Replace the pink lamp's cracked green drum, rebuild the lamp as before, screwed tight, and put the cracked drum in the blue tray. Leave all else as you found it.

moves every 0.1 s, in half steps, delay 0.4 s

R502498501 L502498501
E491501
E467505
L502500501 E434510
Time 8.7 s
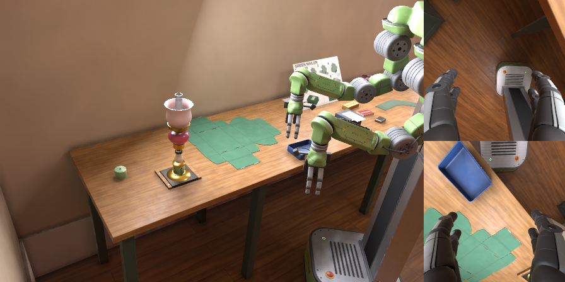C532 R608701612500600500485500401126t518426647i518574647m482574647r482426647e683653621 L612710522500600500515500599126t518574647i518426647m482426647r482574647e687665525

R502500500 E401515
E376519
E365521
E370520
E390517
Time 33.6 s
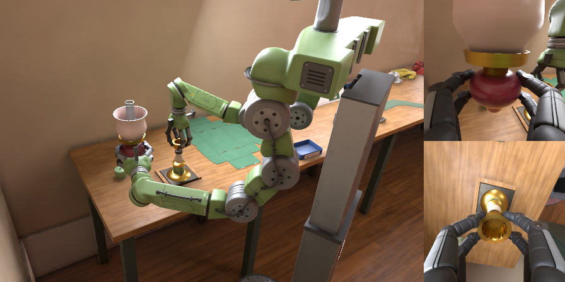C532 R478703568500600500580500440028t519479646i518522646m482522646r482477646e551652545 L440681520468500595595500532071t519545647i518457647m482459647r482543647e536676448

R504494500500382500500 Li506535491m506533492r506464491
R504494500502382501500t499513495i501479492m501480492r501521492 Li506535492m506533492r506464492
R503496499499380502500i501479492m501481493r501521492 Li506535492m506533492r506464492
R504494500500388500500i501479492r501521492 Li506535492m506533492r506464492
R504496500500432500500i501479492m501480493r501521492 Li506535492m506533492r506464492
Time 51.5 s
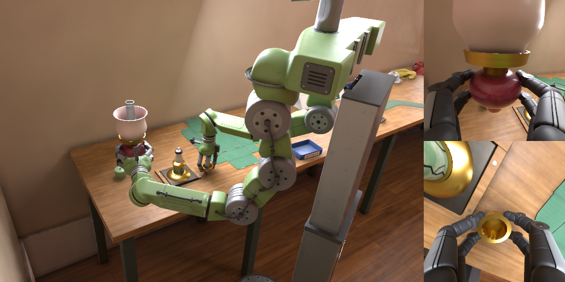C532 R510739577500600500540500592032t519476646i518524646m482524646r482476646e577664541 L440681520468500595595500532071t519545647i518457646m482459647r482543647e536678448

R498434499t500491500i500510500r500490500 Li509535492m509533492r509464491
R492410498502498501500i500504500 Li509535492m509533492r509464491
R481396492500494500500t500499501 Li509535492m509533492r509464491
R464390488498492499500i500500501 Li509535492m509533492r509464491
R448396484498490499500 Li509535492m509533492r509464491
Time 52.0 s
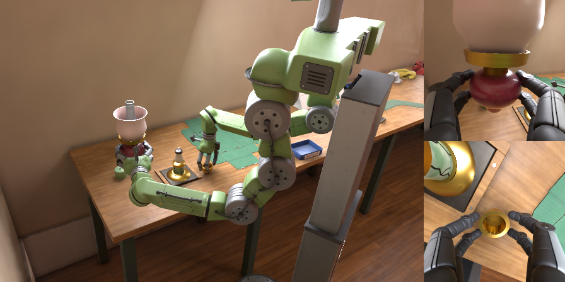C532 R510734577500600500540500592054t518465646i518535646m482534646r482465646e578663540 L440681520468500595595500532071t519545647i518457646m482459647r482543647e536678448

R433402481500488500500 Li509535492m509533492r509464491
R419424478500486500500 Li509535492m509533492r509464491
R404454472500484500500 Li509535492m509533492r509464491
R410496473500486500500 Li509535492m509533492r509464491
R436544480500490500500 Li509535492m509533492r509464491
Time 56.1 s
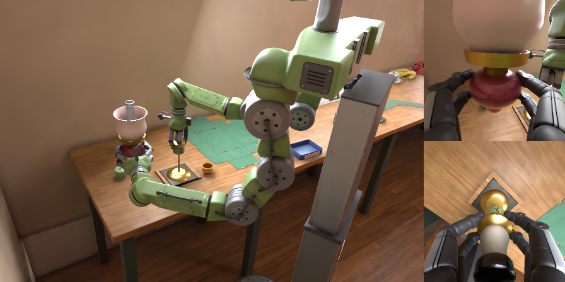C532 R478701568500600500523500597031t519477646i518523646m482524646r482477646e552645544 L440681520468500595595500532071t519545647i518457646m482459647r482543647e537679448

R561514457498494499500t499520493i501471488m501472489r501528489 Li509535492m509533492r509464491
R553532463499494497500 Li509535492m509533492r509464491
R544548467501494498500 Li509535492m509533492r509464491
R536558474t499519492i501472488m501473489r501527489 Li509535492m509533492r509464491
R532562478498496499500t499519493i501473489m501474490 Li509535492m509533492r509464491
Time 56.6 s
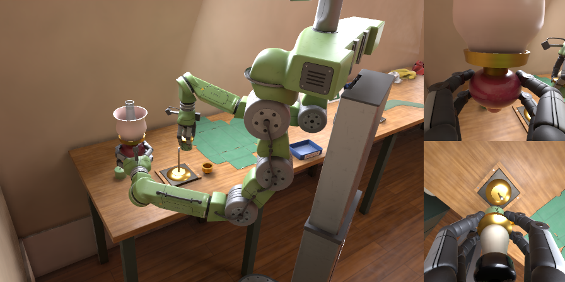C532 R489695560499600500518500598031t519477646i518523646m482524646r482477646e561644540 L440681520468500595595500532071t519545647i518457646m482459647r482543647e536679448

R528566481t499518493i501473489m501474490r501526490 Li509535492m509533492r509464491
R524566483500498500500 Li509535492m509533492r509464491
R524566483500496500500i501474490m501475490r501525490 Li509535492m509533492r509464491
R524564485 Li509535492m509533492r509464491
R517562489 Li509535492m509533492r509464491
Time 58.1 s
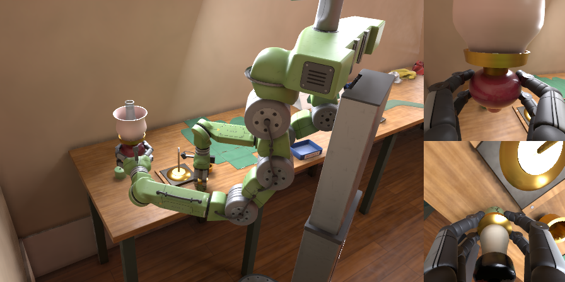C532 R504737549500600500511500599031t519477646i518524646m482524646r482477646e579664533 L440681520468500595595500532071t519545647i518457646m482459647r482543647e536679448

Ri502474490m502475490r502525490 Li509535492m509533492r509464491
R503500499t499514495i501480493m501480493r501519493 Li509535492m509533492r509464491
Rt500505498i500493498m500493498r500507498 Li509535492m509533492r509464491
Rt500499500i500501500m500501500r500499500 Li509535492m509533492r509464491
Rt500499500i500501500m500501500r500499500 Li509535492m509533492r509464491
Rt500498500i500501500m500501500r500499500 Li509535492m509533492r509464491
Rt500498500i500502500m500502500r500498500 Li509535492m509533492r509464491
R504496500t500494500i500505500m500505500r500494500 Li509535492m509533492r509464491
R503476499t499489500i500513500m500513500r500487500 Li509535492m509533492r509464491
R503452499m500510500r500489500 Li509535492m509533492r509464491
R503426499i500507500r500493500 Li509535492m509533492r509464491
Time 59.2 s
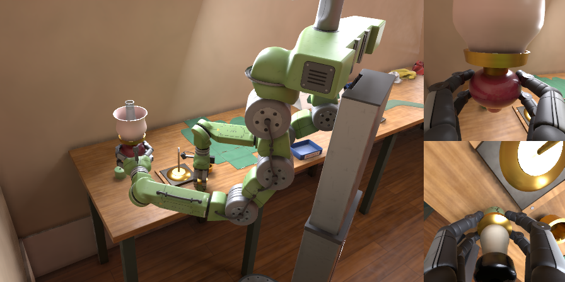C532 R504737549500600500511500599036t519474646i518526646m482526646r482474646e579663533 L440681520468500595595500532071t519545647i518457646m482459647r482543647e536679448

R503410499r500498500 Li509535492m509533492r509464491
R502402501m500501501 Li509535492m509533492r509464491
R499406511498504499500 Li509535492m509533492r509464491
R491430547499512497500 Li509535492m509533492r509464491
R481458587501520498500 Li509535492m509533492r509464491
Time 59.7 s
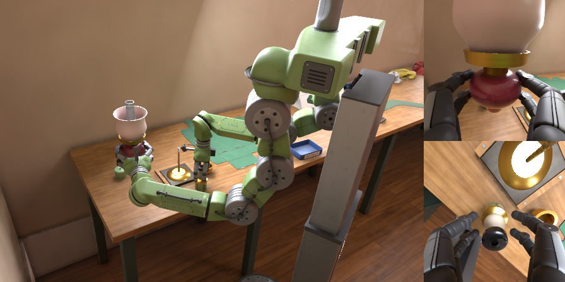C532 R504725549499600500511500599059t519463646i518538646m482537646r482462646e580661533 L440681520468500595595500532071t519545647i518457646m482459647r482543647e536679448

R474480610500526500500t500499501 Li509535492m509533492r509464491
R472500618500528500500 Li509535492m509533492r509464491
R475518618500526500500 Li509535492m509533492r509464491
R475534613502524501500 Li509535492m509533492r509464491
R477556603504520502500 Li509535492m509533492r509464491
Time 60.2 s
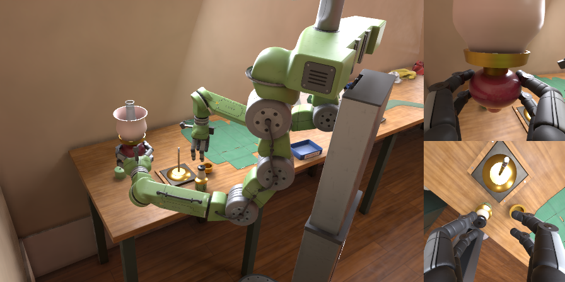C532 R501707562500600500522500598060t519463646i518538646m482538647r482462646e575653537 L440681520468500595595500532071t519545647i518457646m482459647r482543647e536679448

R481568592504518502500 Li509535492m509533492r509464491
R484564573502514501500 Li509535492m509533492r509464491
R488548553501510503500 Li509535492m509533492r509464491
R495526527 Li509535492m509533492r509464491
R501508507 Li509535492m509533492r509464491
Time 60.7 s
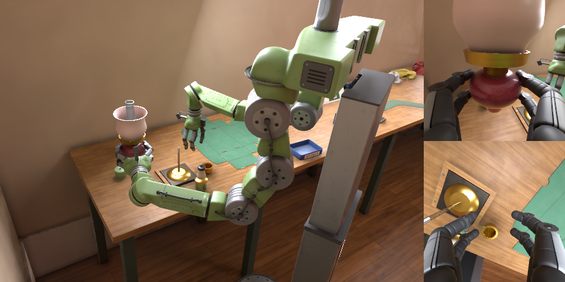C532 R493717592501600499543500590060t519462647i518538646m482538647r482462646e561651551 L440681520468500595595500532071t519545647i518457646m482459647r482543647e536679448

R503500499504500502500 Li509535492m509533492r509464491
Li509535492m509533492r509464491
R502498496 Li509535492m509533492r509464491 B501500501
Li509535492m509533492r509464491 B506501509
Li509535492m509533492r509464491 B515502523
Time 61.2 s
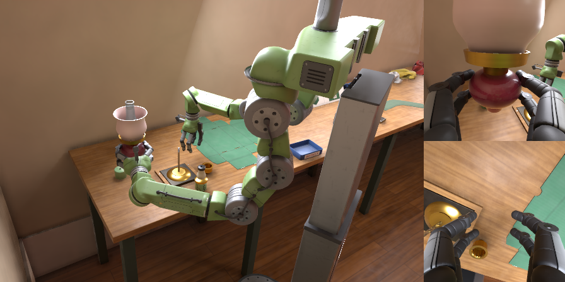C532 R491726602500600499549501587060t519462647i518538646m482538647r482462646e554652559 L440681520468500595595500532071t519545647i518457646m482459647r482543647e537679448

Li509535492m509533492r509464491 B525503539
Li509535492m509533492r509464491 B533504553
Li509535492m509533492r509464491 B539506562
Li509535492m509533492r509464491 B542507566
Li509535492m509533492r509464491 B542507567
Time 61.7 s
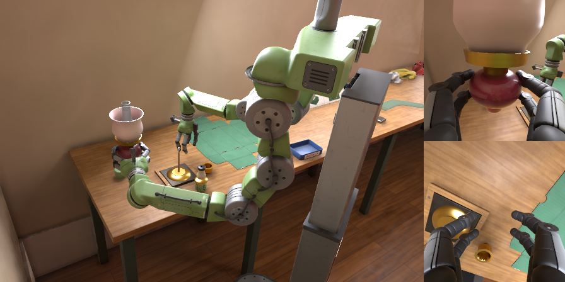C532 R482725599499600500545500590060t519462647i518538646m482538647r482462646e549652559 L436680514464500593593500536071t519545647i518457646m482459647r482544647e535679447

Li509535492m509533492r509464491 B539506562
Li509535492m509533492r509464491 B533505553
Li509535492m509533492r509464491 B525504541
Li509535492m509533492r509464491 B516502526
Li509535492m509533492r509464491 B506500510
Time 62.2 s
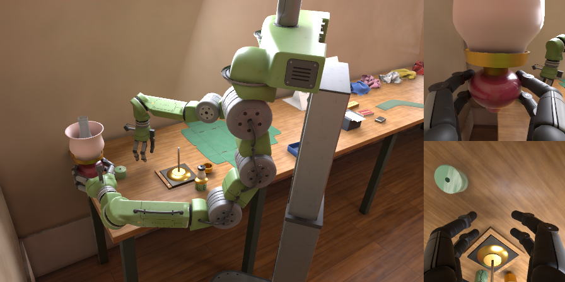C532 R434726578500600500522500598060t519462647i518538646m482538647r482462646e512652555 L408682485443500582582500557071t519545647i518457646m482459647r482543647e523679443

Li509535492m509533492r509464491
Li509535492m509533492r509464491
Li509535492m509533492r509464491
Li509535492m509533492r509464491
Li509535492m509533492r509464491
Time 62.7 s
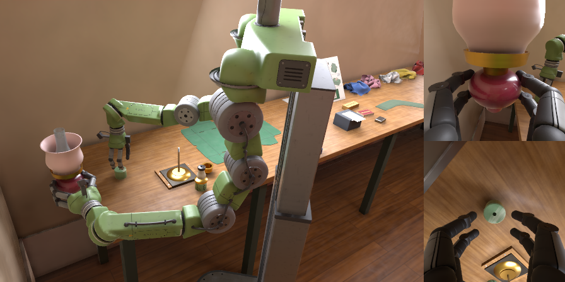C532 R415726564500600500511500599060t519462647i518538646m482538647r482462646e491652549 L400681468434500575575500566071t519545647i518457646m482459647r482543647e518679439

Li509535492m509533492r509464491
Li509535492m509533492r509464491
Li509535492m509533492r509464491
Li509535492m509533492r509464491
R503500500t500504500i500497501m500496500r500503501 Li509535492m509533492r509464491
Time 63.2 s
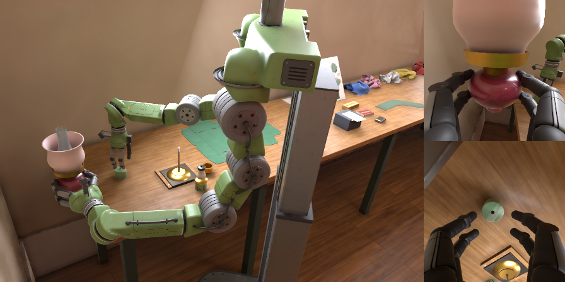C532 R416726564500600500511500599060t519462647i518538646m482538647r482462646e491652549 L400681469434500575575500566071t519545647i518457646m482459647r482543647e517679439

R496512498t500504499i500494500m500494499r500506500 Li509535492m509533492r509464491
R490524498t500512497i500483497m500483496r500517497 Li509535492m509533492r509464491
R492538499t500503500i500497500m500496500r500503500 Li509535492m510533492r509464491
R497544500t500498501i500504501m500504501r500496501 Li509535492m510533492r509464491
R502536499 Li509535492m510533492r509464491
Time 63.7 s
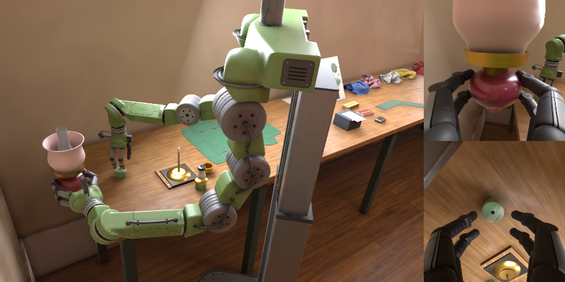C532 R416726564500600500511500599057t519464647i518537647m482536647r482463647e491652549 L401681469434500575575500566071t519545647i518457646m482459647r482543647e518679440

R503520500 Li509535492m510533492r509464491
Ri500501500 Li510535492m510533492r509464491
Li510535492m510533492r509464491
Li510535492m510533492r509464491
Li510535492m510533492r509464491
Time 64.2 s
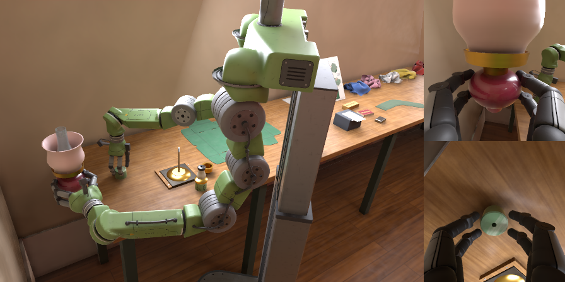C532 R414736564500600500511500599052t519466647i518534647m482533646r482466647e488653550 L401681469434500575575500566071t519545647i518457646m482459647r482543647e517679439

Rt500504500i500496500m500497500r500504500 Li510535492m510533492r509464491
R503498500t500509500i500491500m500491500r500509500 Li510535492m510533492r509464491
Rt500512500i500488500m500488500r500512500 Li510535492m510533492r509464491
R503498500t500503499i500495499m500496499r500505499 Li510535492m510533492r509464491
Rt500509497i500487496m500488497r500513496 Li510535492m510533492r509464491
Rt500516494i500477491m500479492r500521492 Li510535492m510533492r509464491
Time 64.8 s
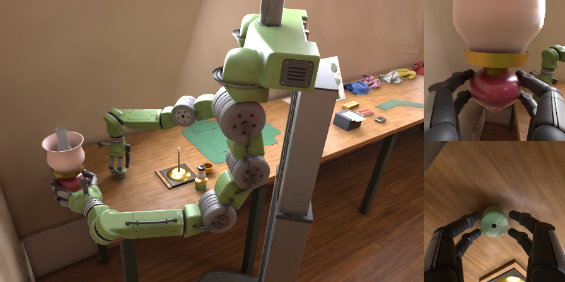C532 R414737564500600500511500599048t519468647i518533647m482533647r482467647e488654550 L401681469434500575575500566071t519545647i518457646m482459647r482543647e517679439

R503492500 Li510535492m510533492r509464491
R503472500 Li510535492m510533492r509464491
R503446497m500482494 Li510535492m510533492r509464491
R504418489500498500500t499515495i500478492m500481493r500521492 Li510535492m510533492r510464491
R505396481500494500500 Li510535492m510533492r510464491
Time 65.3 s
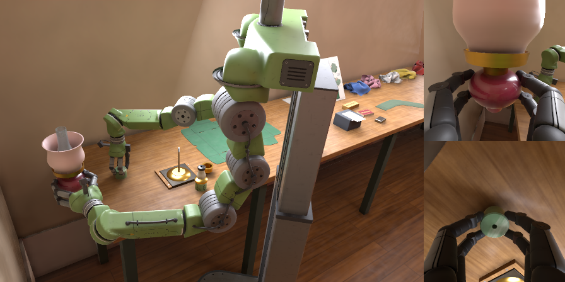C532 R414737564500600500511500599033t519476646i518525646m482524645r482476646e488654550 L401681469434500575575500566071t519545647i518457646m482459647r482543647e517679439

R504384468500492500500t499517493i500474490m500477491r500525490 Li510535492m510533492r510464491
R507384455499490498500t499519492i500471488m500474489r500528488 Li510535492m510533492r510464491
R507388442499488498500t499520492i500469487m500472489r500529488 Li510535492m510533492r510464491
R508402431500484497500 Li510535492m510533492r510464491
R510430409500480497500 Li510535492m510533492r510464491
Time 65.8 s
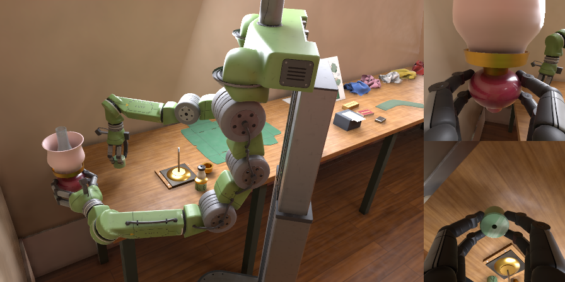C532 R414718561499600500509500600033t519476646i518525646m482523645r482476646e491650548 L401681469434500575575500566071t519545647i518457646m482459647r482543647e518679439

R512458396499476498500 Li510535492m510533492r510464491
R511482407499478498500 Li510535492m510533492r510464491
R509496430500484500500 Li510535492m510533492r510464491
R506500464500492500500 Li510535492m510533492r510464491
R505498491 Li510535492m510533492r510464491
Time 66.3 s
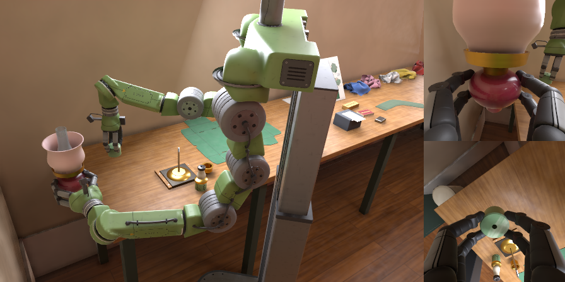C532 R416694542500600500494500600032t519477645i518525646m482523645r482477645e493641541 L401681469434500575575500566071t519545647i518457646m482459647r482543647e517679439

Li510535492m510533492r510464491
R504498502 Li510535492m510533492r510464491
Li510535492m510533492r510464491 B499500499
Li510535492m510533492r510464491 B493500490
Li510535492m510533492r510464491 B484499475
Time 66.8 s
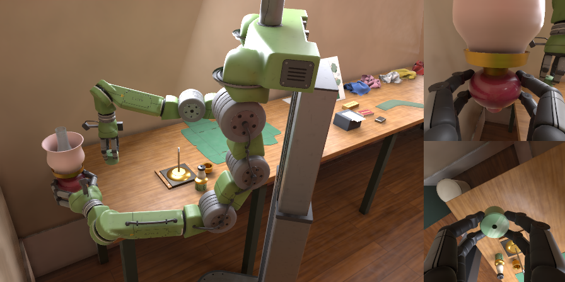C532 R417693529500600501484499599032t519477645i518525646m482523645r482477645e493640535 L401681469434500575575500566071t519545647i518457646m482459647r482543647e517679439

Li510535492m510533492r510464491 B473499458
Li510535492m510533492r510464491 B464499445
Li510535492m510533492r510464491 B458499437
R510492501499500501500 Li510535492m510533492r510464491 B455499433
Li510535492m510533492r510464491 B456499434
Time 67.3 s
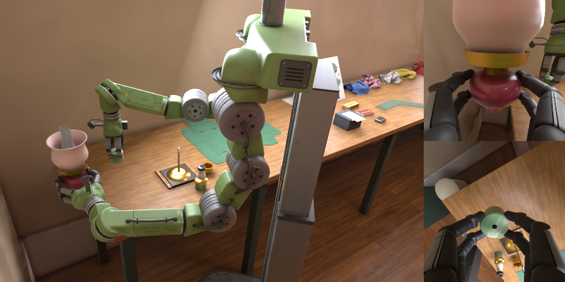C532 R422694535501600501489499599032t519477645i518525646m482523645r482477645e498640537 L403682476438500579579499562071t519545647i518457646m482459647r482543647e519679440

Li510535492m510533492r510464491 B460500440
Li510535492m510533492r510464491 B467500449
Li510535492m510533492r510464491 B476500462
Li510535492m510533492r510464491 B487499479
Li510535492m510533492r510464491
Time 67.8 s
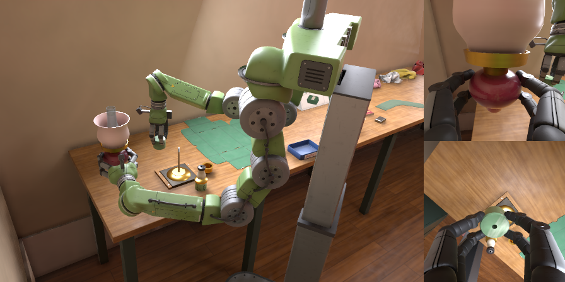C532 R463692561500600500513500599032t519477645i518525646m482523645r482477645e534641544 L430680508459500591591500541071t519545647i518457646m482459647r482543647e531679445

Li510535492m510533492r510464491
Li510535492m510533492r510464491
L503496499i510535492m510533492r510464491
Li510535492m510533492r510464491
Li510535492m510533492r510464491
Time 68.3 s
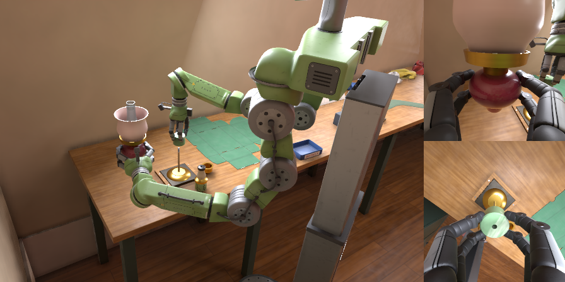C532 R478693568500600500523500597032t519477645i518525646m482523645r482477645e551640544 L441681518467500595595500533071t519545647i518457646m482459647r482543647e537679447

Li510535492m510533492r510464491
Li510535492m510533492r510464491
Li510535492m510533492r510464491
Li510535492m510533492r510464491
Li510535492m510533492r510464491
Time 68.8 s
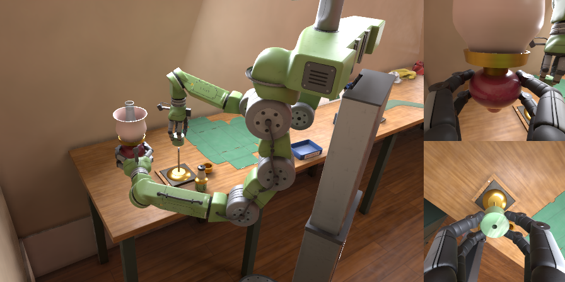C532 R478693568500600500523500597032t519477645i518525646m482523645r482477645e551640544 L440681518467500595595500533071t519545647i518457646m482459647r482543647e537679447

R505500498 Li510535492m510533492r510464491
R505506498 Li510535492m510533492r510464491
R504512500 Li510535492m510533492r510464491
R504512502 Li510535492m510533492r510464491
R504508502 Li510535492m510533492r510464491
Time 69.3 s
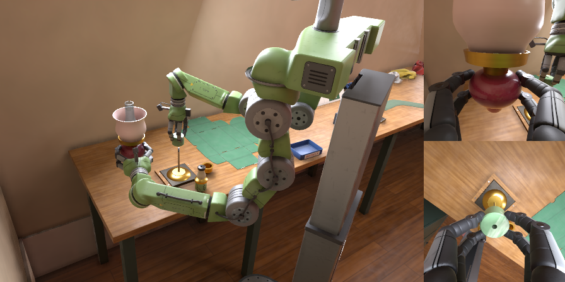C532 R478693568500600500523500597032t519477645i518525646m482523645r482477645e551640544 L440681518468500595595500532071t519545647i518457646m482459647r482543647e537679447

R504504502 Li510535492m510533492r510464491
Li510535492m510533492r510464491
R503496499 Li510535492m510533492r510464491
Ri501469487m501472489r501528488 Li510535492m510533492r510464491
Ri501469487m501472489r501528488 Li510535492m510533492r510464491
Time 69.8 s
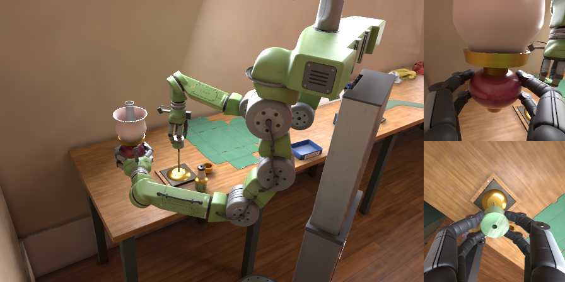C532 R478697568500600500523500597032t519477645i518525646m482523645r482477645e551642544 L440681518467500595595500533071t519545647i518457646m482459647r482543647e537679447

R504498500i501469487m501472488r501528488 Li510535492m510533492r510464491
R505500498 Li510535492m510533492r510464491
R506502497i501469487m501472488r501529488 Li510535492m510533492r510464491
R506504497i501469487m501472488r501529488 Li510535492m510533492r510464491
R505504498i501469487m501472488r501528488 Li510535492m510533492r510464491
R504506500i501469487m501472488r501528488 Li510535492m510533492r510464491
R504506500i501469487m501472488r501528488 Li510535492m510533492r510464491
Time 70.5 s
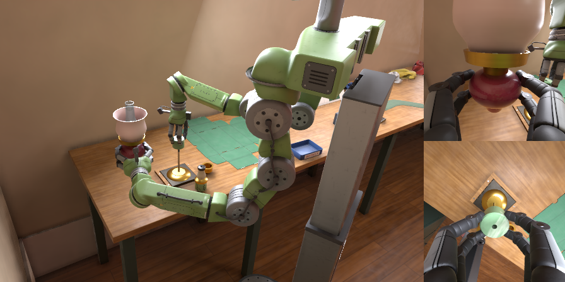C532 R478697568500600500523500597032t519477645i518525646m482523645r482477645e551643544 L440681518467500595595500533071t519545647i518457646m482459647r482543647e537679447

R504508500i501469487m501472488r501529488 Li510535492m510533492r510464491
R503508499i501469487m501472488r501529488 Li510535492m510533492r510464491
R503506499i501469487m501472488r501528488 Li510535492m510533492r510464491
R503506499i501469487m501472488r501528488 Li510535492m510533492r510464491
R504506500i501469487m501472488r501528488 Li510535492m510533492r510464491
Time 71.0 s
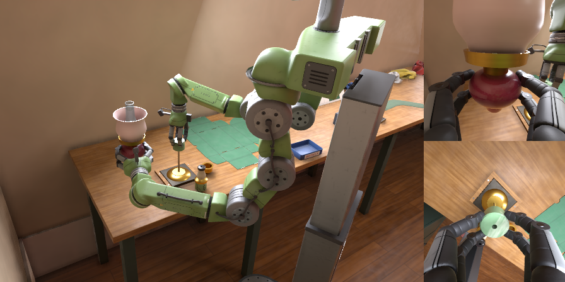C532 R478699568500600500523500597032t519477645i518525646m482523645r482477645e552644544 L440681518467500595595500533071t519545647i518457646m482459647r482543647e537679447

R504506500t499519493i501469487m501472488r501529488 Li510535492m510533492r510464491
R503504499i501469487m501472488r501529488 Li510535492m510533492r510464491
R503502499i501469487m501472488r501528488 Li510535492m510533492r510464491
Ri501469487m501472488r501528488 Li510535492m510533492r510464491
Ri501469487m501473488r501529488 Li510535492m510533492r510464491
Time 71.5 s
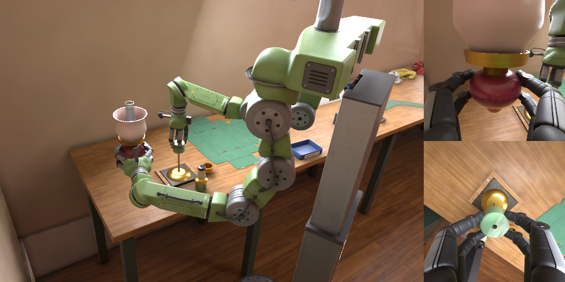C532 R478702568500600500523500597032t519477645i518525646m482523645r482477645e552645544 L440681518467500595595500533071t519545647i518457646m482459647r482543647e537679447

Ri501469487m502473488r502529488 Li510535492m510533492r510464491
Ri502469487m502473489r502529488 Li510535492m510533492r510464491
Ri502469487m502473489r502529488 Li510535492m510533492r510464491
Ri502469487m502473489r502529488 Li510535492m510533492r510464491
R504506500i502469487m502473489r502529488 Li510535492m510533492r510464491
R504518500i502469487m502473489r502529488 Li510535492m510533492r510464491
R503530499i502469487m502473489r502529488 Li510535492m510533492r510464491
R503538499i502469487m502473489r502529488 Li510535492m510533492r510464491
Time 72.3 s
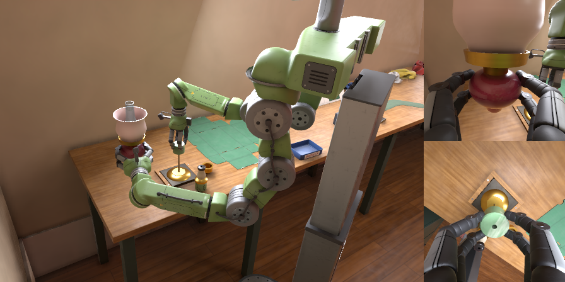C532 R478703568500600500523500597032t519476645i518524646m482523645r482477645e552646544 L440681518467500595595500533071t519545647i518457646m482459647r482543647e537679447

R503542499i502469487m502473489r502529488 Li510535492m510533492r510464491
R503542499i502469487m502473489r502529488 Li510535492m510533492r510464491
R504542500i502469487m502473489r502529488 Li510535492m510533492r510464491
R505542498i502470487m502473489r502529488 Li510535492m510533492r510464491
R503542499i502470487m502473489r502529488 Li510535492m510533492r510464491
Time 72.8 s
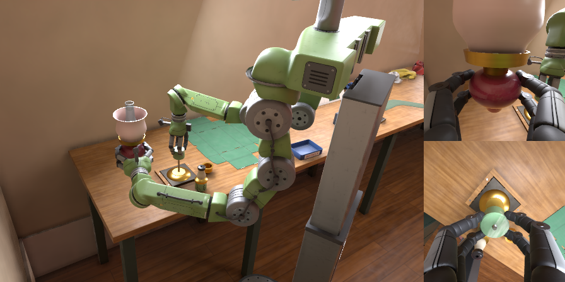C532 R478711568500600500523500597032t519476645i518524646m482523645r482477645e552649544 L440681518467500595595500533071t519545647i518457646m482459647r482543647e537679447

R503540499i502469487m502473489r502529488 Li510535492m510533492r510464491
R503534499i502469487m502473488r502529488 Li510535492m510533492r510464491
R504530497i502469487m502473489r502529488 Li510535492m510533492r510464491
R504518500i502469487m502473489r502529488 Li510535492m510533492r510464491
R503508499i502469487m502473489r502529488 Li510535492m510533492r510464491
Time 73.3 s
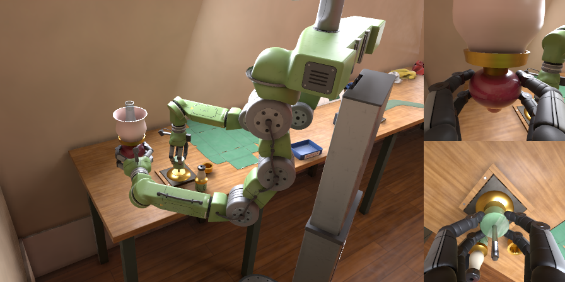C532 R478724568500600500523500597032t519477645i518524645m482523645r482477645e552653544 L440681518467500595595500533071t519545647i518457646m482459647r482543647e537679447

R503500499i502470487m502473489r502529488 Li510535492m510533492r510464491
Ri502470487m502473489r502529488 Li510535492m510533492r510464491
Ri502469487m502473488r502529488 Li510535492m510533492r510464491
Ri502469487m502473488r502529488 Li510535492m510533492r510464491
R503500499t499515495i502475490m502477491r502523491 Li510535492m510533492r510464491
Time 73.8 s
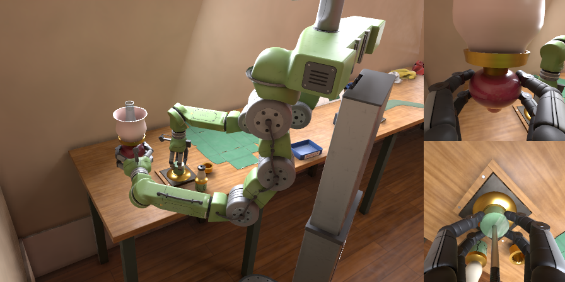C532 R478730568500600500523500597032t519477645i518524645m482523645r482477645e551655544 L440681518467500595595500533071t519545647i518457646m482459647r482543647e537679447

Rt500506498i501490497m501491497r501509497 Li510535492m510533492r510464491
Rt500499500i500501500m500501500r500500501 Li510535492m510533492r510464491
Rt500499500r500499500 Li510535492m510533492r510464491
R503498499t500499500i500501500m500501500r500499500 Li510535492m510533492r510464491
R504482500t500498500i500501500m500501500r500498500 Li510535492m510533492r510464491
R504460500t500495500i500504500m500505500r500495500 Li510535492m510533492r510464491
R503432499t499488500i500511500m500512500r500488500 Li510535492m510533492r510464491
R503416499t499490501i500510501m500511501 Li510535492m510533492r510464491
R503410499 Li510535492m510533492r510464491
R505410498 Li510535492m510533492r510464491
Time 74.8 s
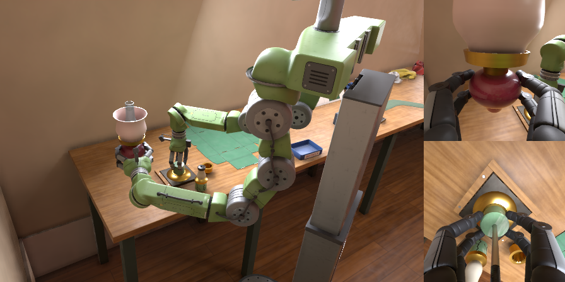C532 R478729568500600500523500597038t519474646i518527646m482526645r482474646e552655544 L440681518467500595595500533071t519545647i518457646m482459647r482543647e537679447

R520420488501498498500 Li510535492m510533492r510464491
R539434473501496498500r500499501 Li510535492m510533492r510464491
R561466458498494499500 Li510535492m510533492r510464491
R577496444498492499500 Li510535492m510533492r510464491
R582526439499490497500 Li510535492m510533492r510464491
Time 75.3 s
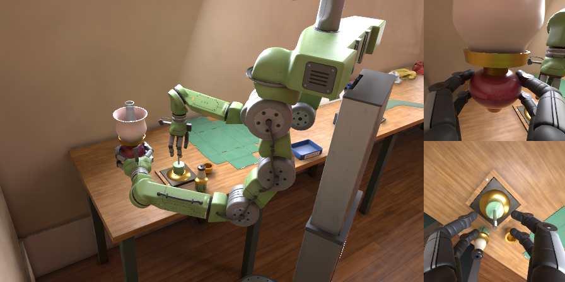C532 R478708568499600500523500597059t518462647i518538647m482537646r482463646e553648544 L440681518468500595595500532071t519545647i518457646m482459647r482543647e537679447

R577544444499490497500 Li510535492m510533492r510464491
R562550456499492497500 Li510535492m510533492r510464491
R543542471 Li510535492m510533492r510464491
R524526485500498500500 Li510535492m510533492r510464491
R510508494 Li510535492m510533492r510464491
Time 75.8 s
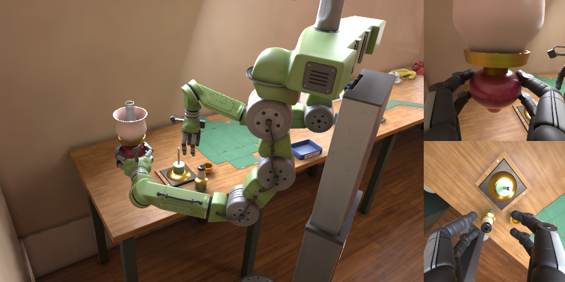C532 R494701556499600500516500599060t518462647i518538647m482538646r482462647e569650537 L440681518468500595595500532071t519545647i518457646m482459647r482543647e537679447

Li510535492m510533492r510464491
Li510535492m510533492r510464491
R503500499t500502500i500498500m500498500r500502500 Li510535492m510533492r510464491
R503516499t500504499i500494499m500495499r500505499 Li510535492m510533492r510464491
R503534499t500502500i500498500m500499500r500502500 Li510535492m510533492r510464491
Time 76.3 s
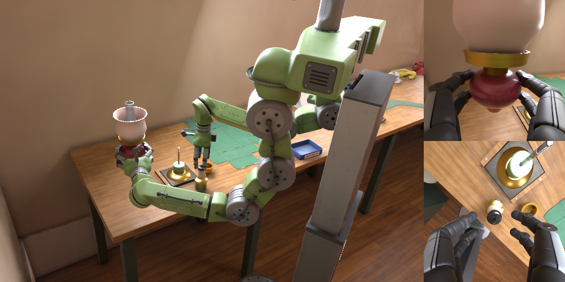C532 R504710549500600500512500599060t518462647i518538647m482538646r482462647e579655533 L440681518468500595595500532071t519545647i518457646m482459647r482543647e537679447

R502554501t500504499i500494499m500494499r500506499 Li510535492m510533492r510464491
R502568501t500499500i500501500m500501500r500500501 Li510535492m510533492r510464491
R504574500t500499500r500499500 Li510535492m510533492r510464491
R504572500m500503501 Li510535492m510533492r510464491
R503554499m500501501 Li510535492m510533492r510464491
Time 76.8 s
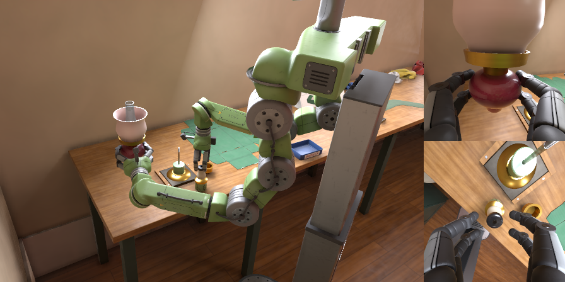C532 R504716549500600500512500599054t518465646i518534646m482535646r482465646e579657533 L440681518467500595595500533071t519545647i518457646m482459647r482543647e537679447

R503532499 Li510535492m510533492r510464491
R503512499 Li510535492m510533492r510464491
Li510535492m510533492r510464491
Li510535492m510533492r510464491
Li510535492m510533492r510464491
